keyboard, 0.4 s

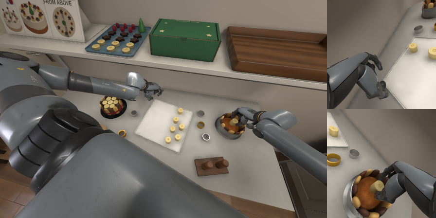R 425 568 303, 1 100 1, -8 -1 100, 17, tips 17 22 124, 25 68 126, 6 44 72, -13 40 63. L -56 553 469, 0 100 -1, -71 0 -70, 19, tips 17 -22 108, 26 -71 109, 6 -44 75, -13 -40 67. Base. Head 30 56. Camera 660, 0 83 56, 100 0 0

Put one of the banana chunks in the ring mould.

R> f21 x15
